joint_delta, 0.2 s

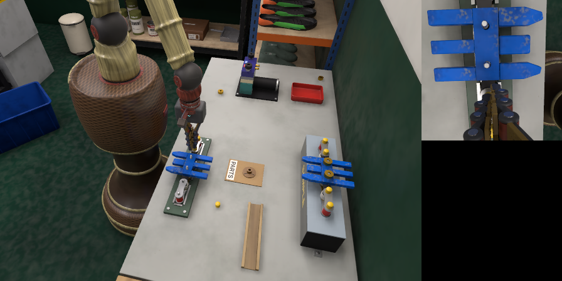R joints 38 5 42 104 0 29 -124, 387 -277 879, 1 -1 -100, -100 6 -1, 0. Torso joints 222. Base. Camera 562 -970 1623, -11 69 -72, 99 16 0

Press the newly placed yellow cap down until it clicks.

R505487484501506530490536 B500500500
